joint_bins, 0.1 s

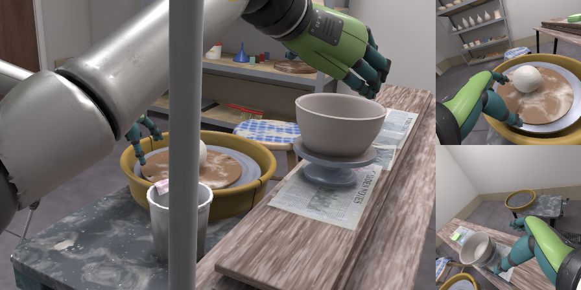R joints 2 25 -5 119 10 -60 92, 564 -253 946, 60 57 -56, 63 -77 -10, 96, tips 15 -12 123, 21 106 124, 4 106 125, -13 107 122, -28 104 102. L joints 4 20 -23 68 -42 -30 109, 545 306 616, 44 -16 -88, -71 -66 -24, 95, tips 15 8 124, 24 -101 126, 6 -103 125, -10 -40 67, -21 -39 60. Camera 84 -685 1065, 52 77 -37, 84 -55 4

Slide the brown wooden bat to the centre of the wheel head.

128 128 128 128 128 128 128 255 128 128 128 128 128 128 128 128 128 128 128 128 128 128 128 129 125 130 121 120 132 133 213 128 128 128 128 129 128 128 130 128 128 128 127 128 128 128
